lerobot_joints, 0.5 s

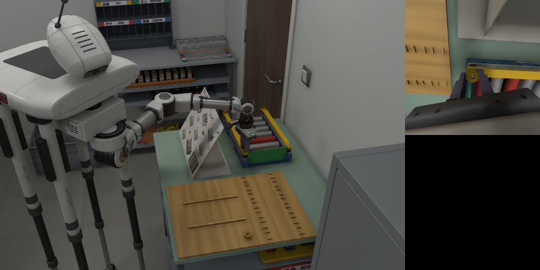R joints -101 94 96 69 -96 -86 151, 486 582 111, -1 0 -100, -88 47 0, 27. Torso joints 676. Base. Camera 1199 -785 1169, -48 69 -54, 83 56 -2
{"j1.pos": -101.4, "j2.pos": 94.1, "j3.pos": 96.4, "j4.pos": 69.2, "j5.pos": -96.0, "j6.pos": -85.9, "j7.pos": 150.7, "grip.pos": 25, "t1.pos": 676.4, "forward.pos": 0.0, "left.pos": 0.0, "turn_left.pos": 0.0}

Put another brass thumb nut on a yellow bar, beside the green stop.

{"j1.pos": -101.5, "j2.pos": 93.5, "j3.pos": 95.6, "j4.pos": 69.3, "j5.pos": -95.1, "j6.pos": -86.2, "j7.pos": 162.1, "grip.pos": 36, "t1.pos": 676.3, "forward.pos": 0.0, "left.pos": 0.0, "turn_left.pos": 0.0}
